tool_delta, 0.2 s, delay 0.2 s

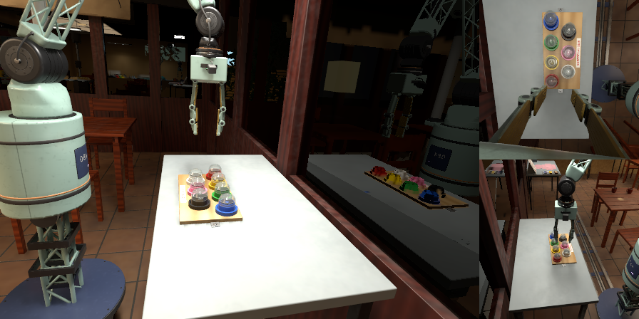R -104 193 937, 0 100 0, -100 0 -9, 68. Base. Camera 385, 2 31 95, 100 -7 0

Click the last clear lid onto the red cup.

done
